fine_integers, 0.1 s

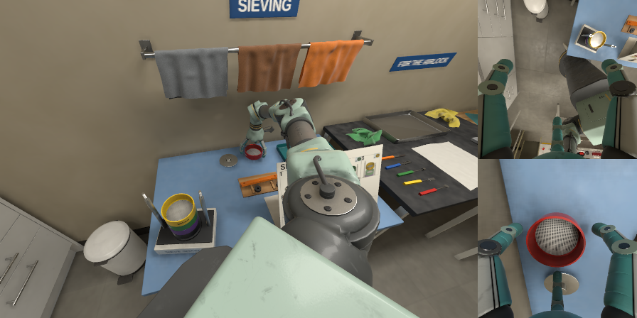R 430 -700 847, 4 -6 -100, -38 92 -7, 119, tips 0 -68 147, 59 34 147, -59 34 147. L 478 69 1460, 0 0 -100, 0 -100 0, 142, tips 0 82 147, 71 -41 147, -71 -41 147. Base. Head -54 44. Camera 74 -70 1471, 42 -58 -70, -81 -59 0
42995,-70011,84686,-6132,30517,-960,11949,0,-6772,14731,5863,3377,14740,-5872,3400,14740,47781,6870,146049,-31411,-5,2,14210,0,8201,14657,7109,-4104,14653,-7108,-4103,14654,0,0,0,-9417,7678

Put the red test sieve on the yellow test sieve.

43137,-70185,82991,-6140,30502,-992,10857,0,-6490,14720,5435,3166,14784,-5437,3129,14783,47792,6866,146049,-31424,-4,-3,14210,0,8201,14657,7109,-4104,14653,-7108,-4103,14654,-4,20,6,-9389,7667
